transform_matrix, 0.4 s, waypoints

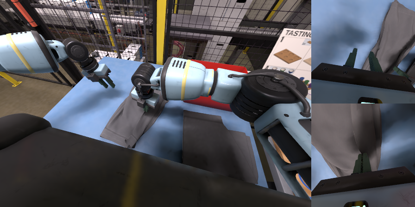R 444 135 62, 1 5 -100, -20 -98 -5, 2. L 514 362 103, 13 -21 -97, 7 -97 22, 36. Base. Head 14 54. Camera 183 18 503, 56 14 -81, 25 -97 0
right matrix: 0.980 -0.198 0.008 0.444 -0.198 -0.979 0.053 0.135 -0.003 -0.053 -0.999 0.062; gripper: 0.002
left matrix: 0.989 0.068 0.128 0.514 0.095 -0.972 -0.215 0.362 0.110 0.225 -0.968 0.103; gripper: 0.036
base: 0.000 0.000 0.000
head: 0.251 0.951

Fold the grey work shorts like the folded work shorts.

right matrix: 0.980 -0.198 0.014 0.443 -0.198 -0.977 0.081 0.132 -0.002 -0.082 -0.997 0.069
left matrix: 0.989 0.068 0.128 0.514 0.095 -0.972 -0.215 0.362 0.110 0.224 -0.968 0.103
